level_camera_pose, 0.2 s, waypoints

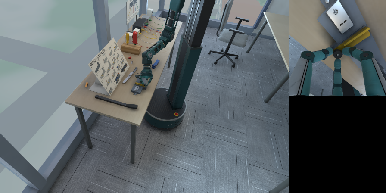R 76 979 1078, 0 100 1, -6 -1 100, 27, tips 0 -22 153, 19 11 152, -19 11 153. Base. Camera 1024, 5 72 69, 100 -7 0
R519745520500600501494499600027t500500500i500500500m500500500 B500500500

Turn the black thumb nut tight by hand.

R519744519500600500449500586027
